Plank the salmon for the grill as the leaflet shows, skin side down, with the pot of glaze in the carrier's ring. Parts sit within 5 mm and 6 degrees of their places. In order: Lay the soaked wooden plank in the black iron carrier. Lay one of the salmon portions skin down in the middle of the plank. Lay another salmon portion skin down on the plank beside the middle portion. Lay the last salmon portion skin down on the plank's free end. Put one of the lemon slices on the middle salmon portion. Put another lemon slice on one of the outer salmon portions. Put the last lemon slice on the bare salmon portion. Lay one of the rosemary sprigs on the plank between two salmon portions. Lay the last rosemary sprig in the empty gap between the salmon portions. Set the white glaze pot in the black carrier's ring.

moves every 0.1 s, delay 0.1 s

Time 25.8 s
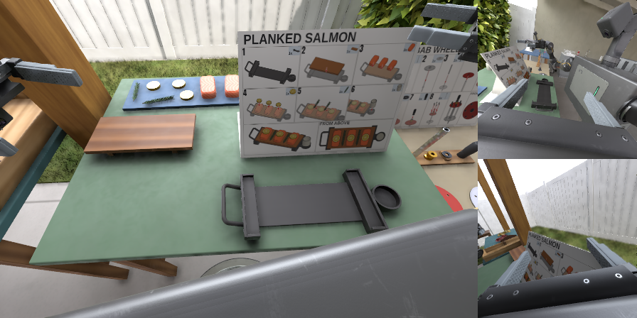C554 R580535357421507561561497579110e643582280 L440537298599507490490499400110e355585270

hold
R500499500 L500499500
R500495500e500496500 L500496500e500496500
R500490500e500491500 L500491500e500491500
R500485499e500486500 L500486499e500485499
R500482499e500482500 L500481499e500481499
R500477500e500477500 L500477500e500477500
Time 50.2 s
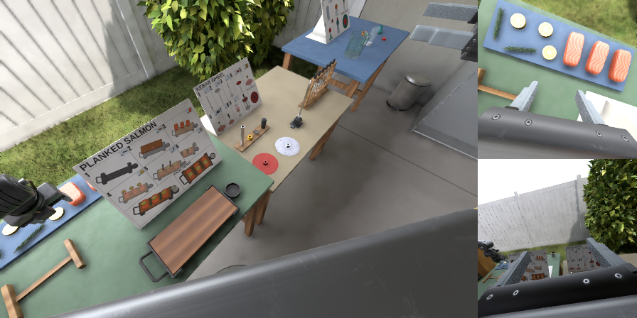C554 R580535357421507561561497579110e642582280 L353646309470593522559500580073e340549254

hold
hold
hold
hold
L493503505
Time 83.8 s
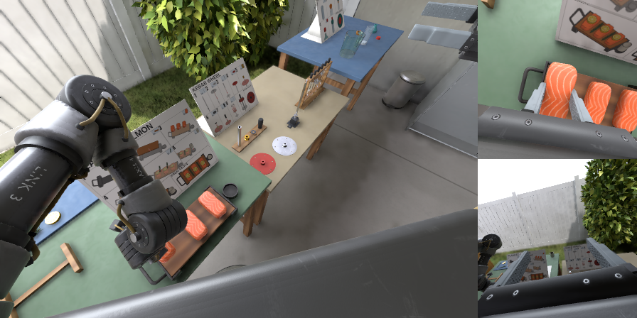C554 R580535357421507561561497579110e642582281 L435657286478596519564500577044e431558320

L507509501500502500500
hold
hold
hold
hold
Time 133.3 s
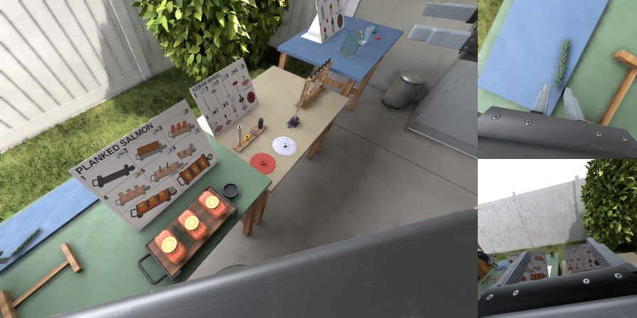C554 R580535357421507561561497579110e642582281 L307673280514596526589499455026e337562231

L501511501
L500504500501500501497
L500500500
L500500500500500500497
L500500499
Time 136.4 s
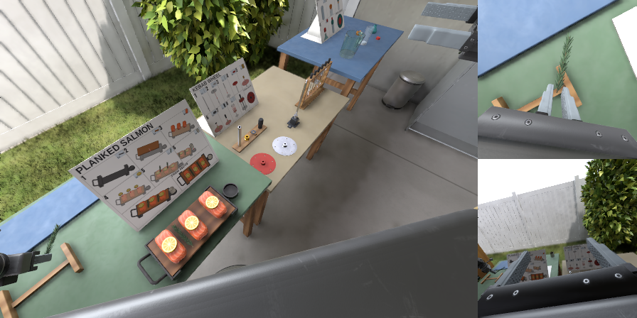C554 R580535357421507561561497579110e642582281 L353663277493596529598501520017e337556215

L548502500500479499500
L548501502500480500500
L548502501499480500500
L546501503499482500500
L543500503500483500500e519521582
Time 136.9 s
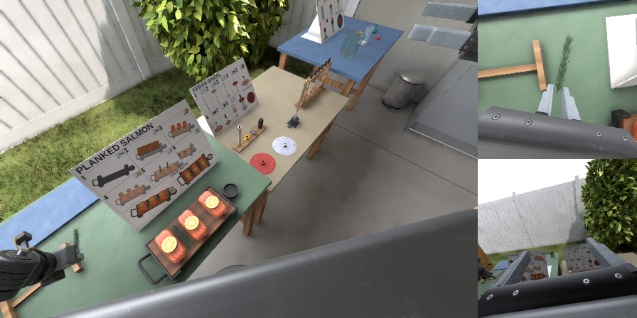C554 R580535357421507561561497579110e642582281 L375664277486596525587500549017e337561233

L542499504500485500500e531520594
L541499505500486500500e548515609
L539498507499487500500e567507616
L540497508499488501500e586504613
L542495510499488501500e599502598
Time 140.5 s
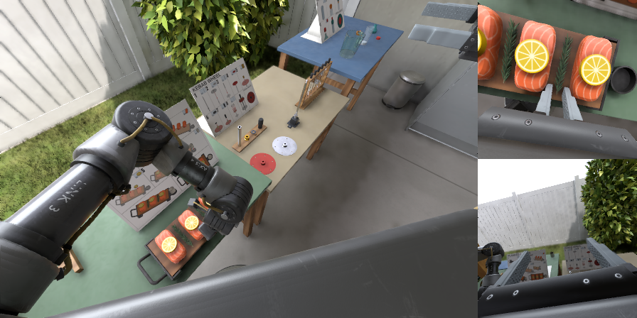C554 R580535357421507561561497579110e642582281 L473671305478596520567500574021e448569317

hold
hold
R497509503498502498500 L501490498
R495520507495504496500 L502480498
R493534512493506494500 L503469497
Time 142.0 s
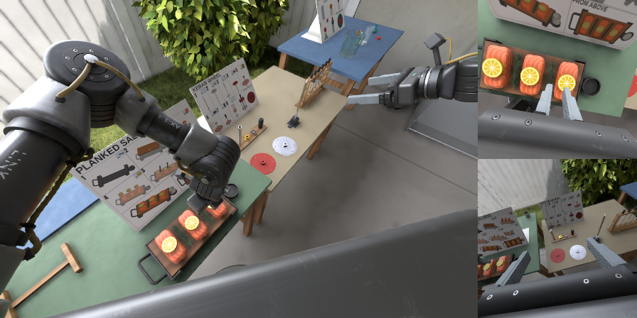C554 R581584370444558559572500569110e646573280 L470648316480596518567500574021e438545320

R508511504489502489500e505387499 L501496503
R505508502490501491500e493394504
R500507503490500491500
R500507505488500489500
R502506506486501488500
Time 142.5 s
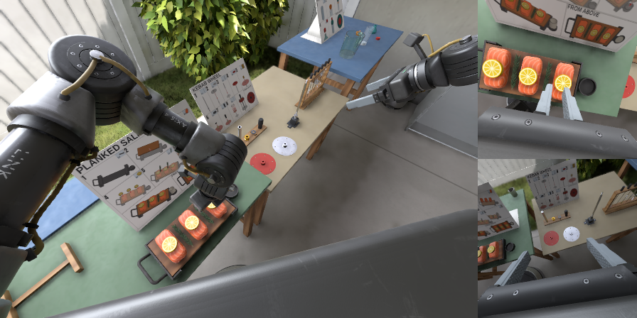C554 R585590373458579546574500568110e643522287 L471646317478596520567500574021e442543320

R502505506487501488500
R501503504489500490500
R500500502492500493500
R500499500495500496500
hold
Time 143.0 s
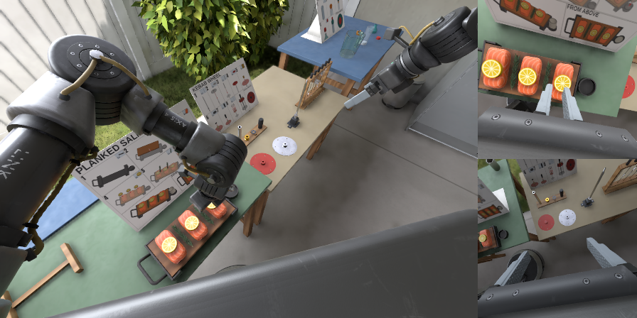C554 R586591375470590532574500567110e632508297 L471647317478596520567500574021e442543320

hold
hold
hold
hold
hold
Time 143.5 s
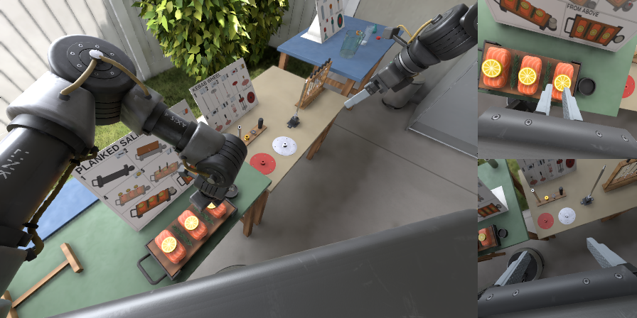C554 R585591375471591531574501567110e630507298 L470646317478596520567500574021e441543320

R498499499 L499500500
L499500500
hold
hold
B500500501
B502500507
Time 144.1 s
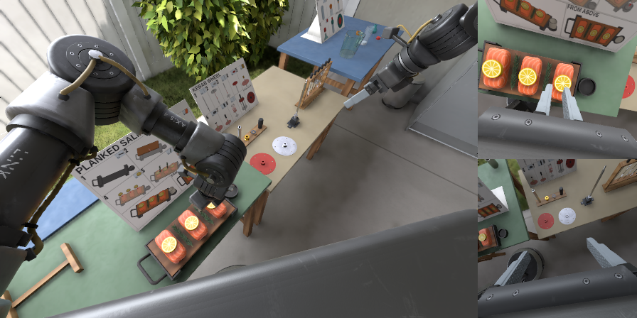C554 R585591374471590531574500567110e630507298 L470647317478596520567500574021e441543320

B504500517
B507500528
R497501502 L498501501 B510500538
R496500503 L497501501 B512501548
B514501557
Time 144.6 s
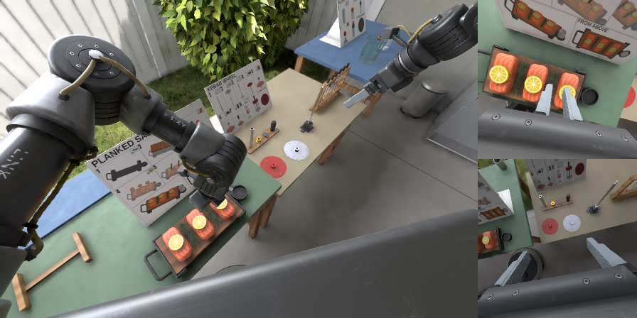C554 R585591375471590531574501567110e629507299 L470646317478596520567500574021e441543320

L498500500 B516501564
L499500499500499500500 B518501570
R498500500 B519501576
L499500500 B519502579
B520502580
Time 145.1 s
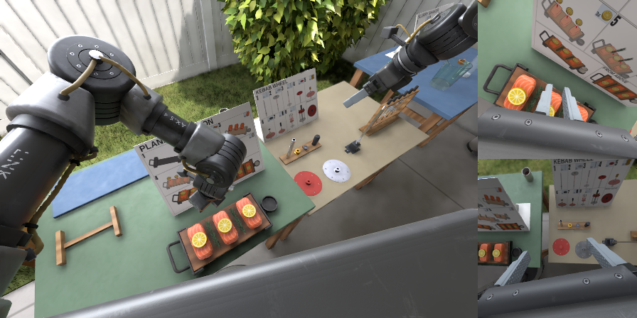C554 R584591375471590531574501567110e629506299 L470647317478596519566500575021e441543320

B520502580
B520502578
B518502575
B517501570
B516501564
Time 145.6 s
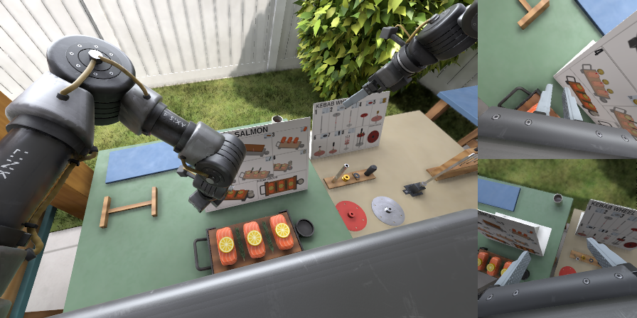C555 R584591375471591531574501567110e629506298 L470647317478596519566500575021e441543319

B514501556
B512501549
R501499498 B509501539
L501499499 B507501528
R502499497 B504501517
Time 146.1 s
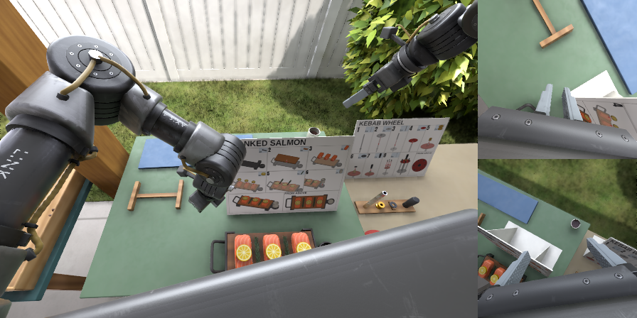C555 R585591375471591531574500567110e630506298 L470647317478596519566500575021e441543319

R503499497 L503499499500501500500
R503500498
hold
hold
hold
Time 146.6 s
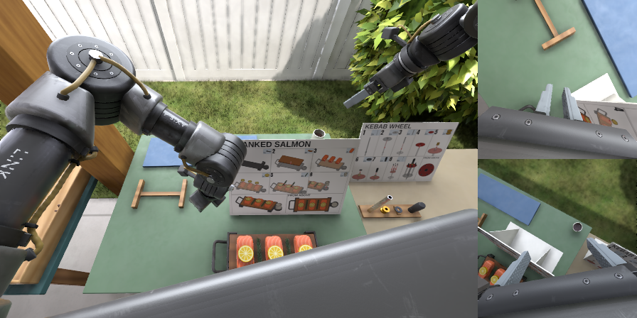C554 R585591375471590531574500567110e629507299 L470646317478596520567500574021e441543320

R502502496502501503500 B500500500
R507504491505501506500
R514507485508502510500
R518510485510503512500
R515512489509503512500
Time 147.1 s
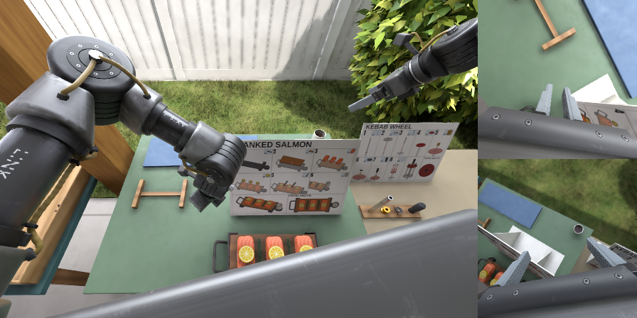C554 R590593370463584540576503565110e642520287 L470647317478596519567500574021e441543320

R510513495507502510500e523555474
R506513500505501509500e514535480
R505514503505501509500e507516485
R508521511506501511500e503516494
R512531522506501512490
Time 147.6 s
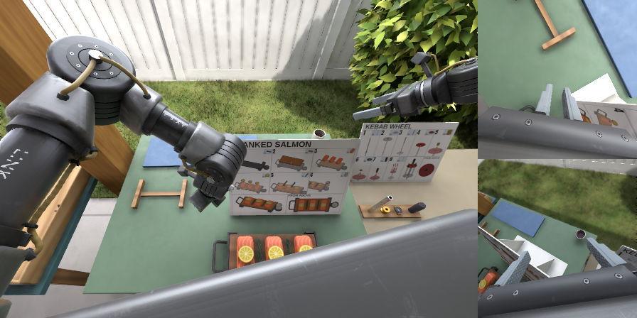C554 R594601370450571550576509564110e649537277 L470647317478596519567500574021e441543320

R513539534504500510500
R510543543501500507478
R503544546498500503500e477581540
R497545545497499498487e468561549
R493546542496499492500e463541553
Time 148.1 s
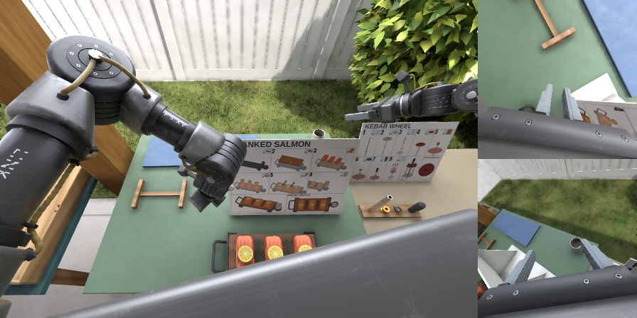C554 R597619387442564551575516565081e644565287 L470646317478596520567500574021e440543320

R491549536494499487492
R491552529493498483500
R492554523492498481500
R493554516492498482500
R493549510492499484500
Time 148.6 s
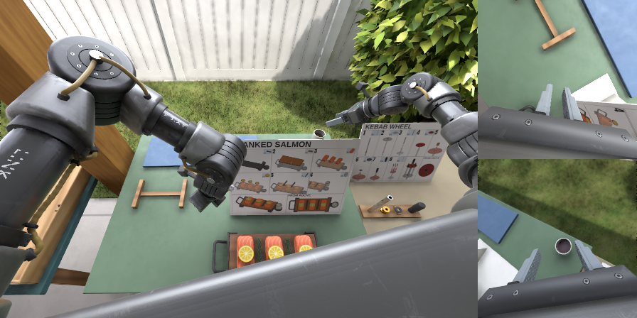C554 R594644403457580541574506566067e626579311 L470647317478596520567500574021e441543320

R494539505494499488500
R495528503497500492500
R499515501499500496500
R500507500
hold
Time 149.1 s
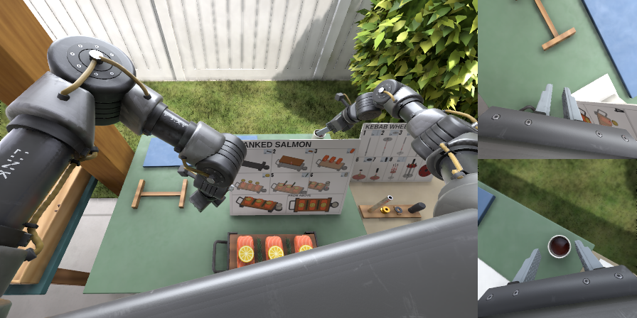C554 R591659405468588535574500567067e614583321 L470647317478596520567500574021e441543320

hold
hold
hold
hold
R501499500
hold
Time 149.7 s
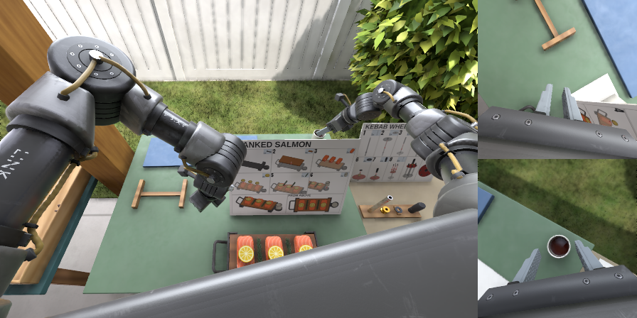C554 R591659405469588535574500567067e614583322 L470647317478596519567500574021e441543320

R501500500
hold
hold
hold
R499509501500500500495
R497520503
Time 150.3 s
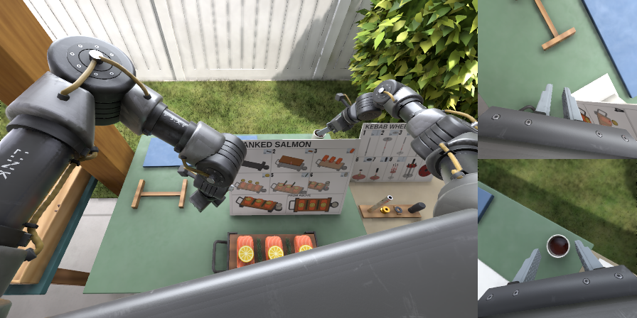C554 R592659405469588535574500567067e614583322 L470647317478596519567500574021e441543320

R495527504
R495528505500500500495
R496525504
R496521503500500500494
R498512502
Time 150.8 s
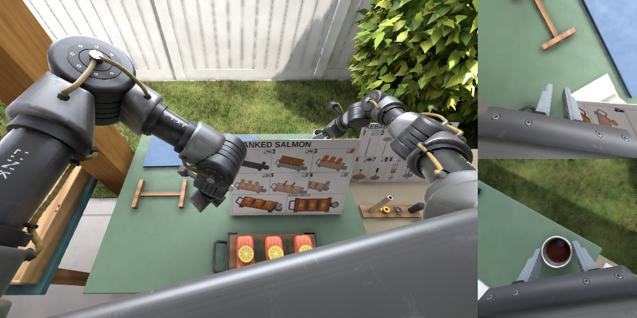C554 R590672407468588535574500567051e604587327 L470647317478596519567500574021e441543320

hold
hold
R500501500500500500495
hold
R500500500500500500495
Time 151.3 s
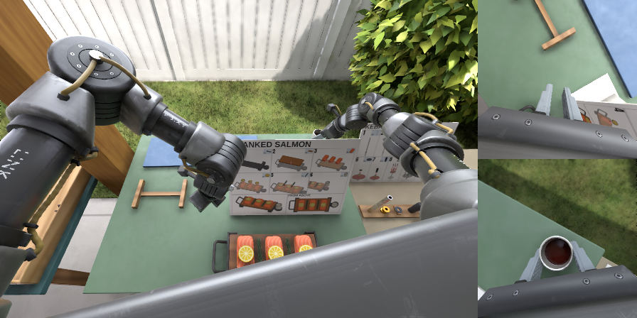C554 R589673408468588535574500567051e602588328 L470647317478596520567500574021e441543320

R500493500
R500485500
R500480501
R500480500
R499487499
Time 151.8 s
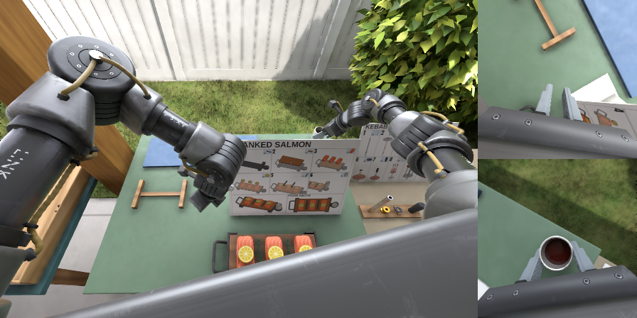C554 R589668408468588535574500567051e606586326 L470647317478596519567500574021e441543320

hold
R500499500
R500499501
hold
R500494498
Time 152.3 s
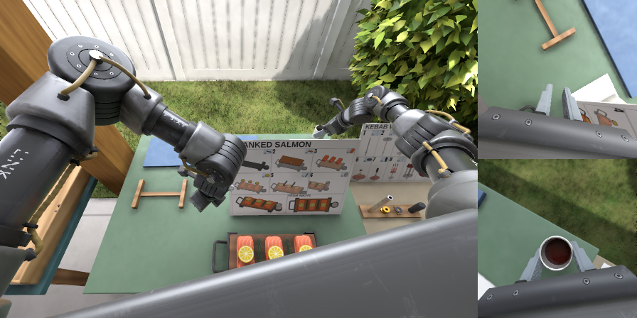C554 R589666407468588534574500567051e607585325 L470647317478596519567500574021e441543320

R501487495500499500500
R505480489500497500500
R509477480500493500500
R514477469500490500500
R517479459500487500500e537492470
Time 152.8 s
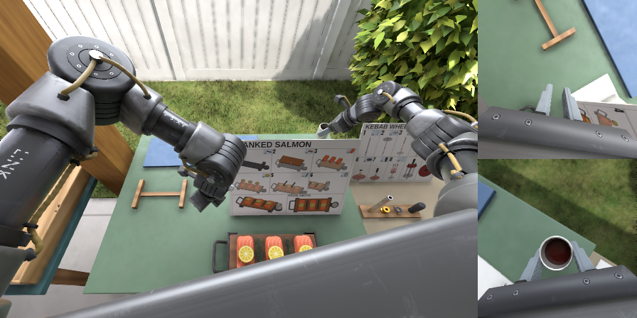C554 R593658401466588532569500573051e618582319 L470647317478596519567500574021e441543320

R520482452500484501500
R522485446500482501500
R523487444499482500500
R522490442499482500500
R521492441499481501500
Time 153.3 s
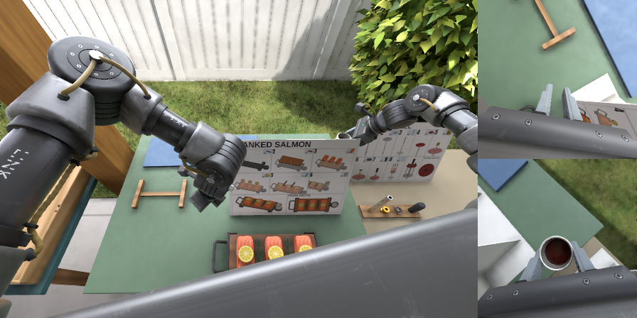C554 R601651379460589523549500587051e632577305 L470647317478596519567500574021e441543320

R520494439500481501500
R518496439500481501500
R514498438500482500500
R509500438499483500500
R503501437499485500500
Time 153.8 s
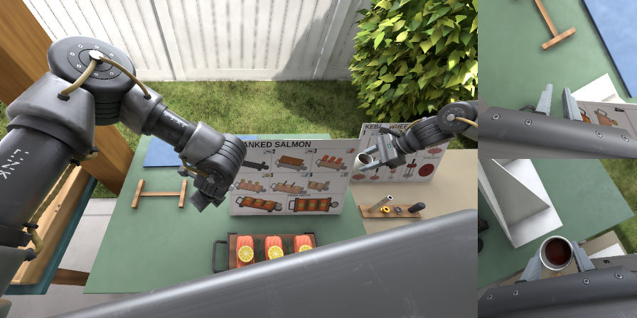C554 R610650350454588510521499598051e645564288 L470647317478596519567500574021e441543320

R497501438500487501500
R491502439500489501500
R485501440500491501500
R479501442500494500500
R476501444500496500500
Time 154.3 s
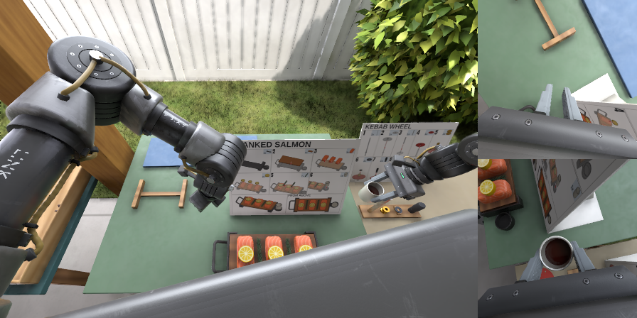C554 R606651321453588501501499600051e649546277 L470647317478596519567500574021e441543320

R473501445499497500500
R471502446499497501500
R469503448
R468505451500498500500
R468507456500499500500
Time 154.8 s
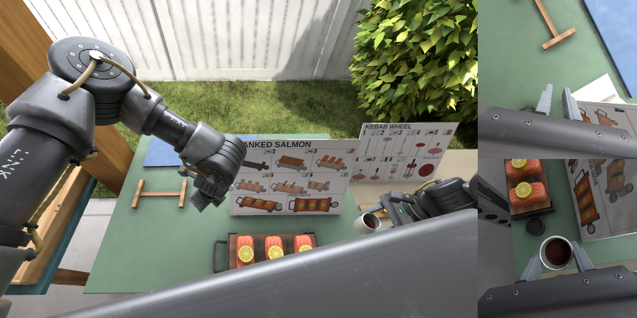C554 R592652295453588499497500600051e650537274 L470647317478596519567500574021e441543320

R470509463
R473512471
R478513481
R483513489
R489509495
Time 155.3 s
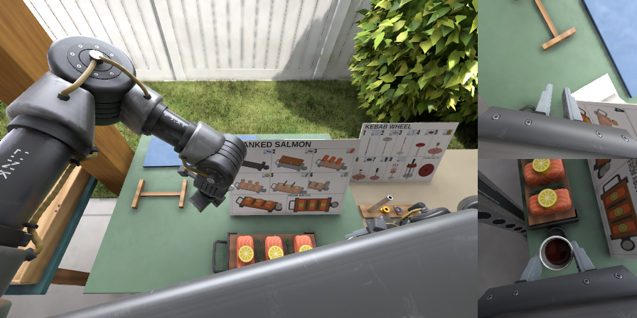C554 R579658280453588498496500600051e650547275 L470647317478596519567500574021e441543320

R495505498
hold
hold
hold
R495504499500500497500
